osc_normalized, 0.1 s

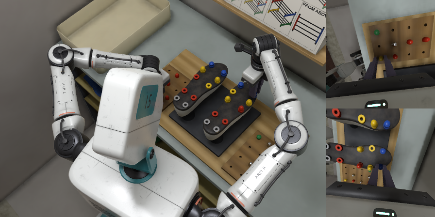R 574 -136 185, 1 0 -100, 97 -24 1, 15. L 427 203 42, 0 0 -100, 97 -24 0, 25. Base. Camera -190 -328 1344, 40 33 -85, 52 -85 -8

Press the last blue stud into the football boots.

[0.000, 0.001, -0.014, 0.000, 0.000, 0.000, 1.00, 0.000, 0.000, 0.000, 0.000, 0.000, 0.000, 0.61, 0.000, 0.000, 0.000]
